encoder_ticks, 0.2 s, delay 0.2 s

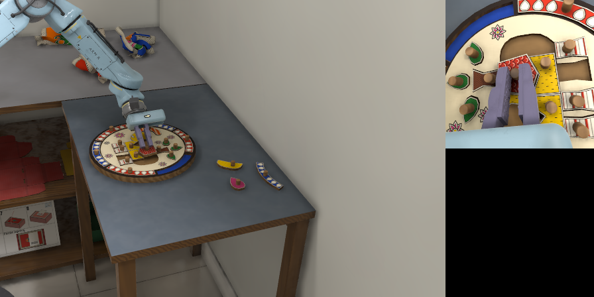R joints -32 58 -33 95 -50 53 -68, 609 -47 49, 5 -80 -60, -100 -6 0, 10. Torso joints 495. Base. Camera 292 -1278 831, 35 77 -53, 92 -38 6
1679,2712,1673,3133,1477,2656,1279,10,495,0,0,2048

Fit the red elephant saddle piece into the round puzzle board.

1681,2723,1675,3131,1479,2649,1290,0,495,0,0,2048
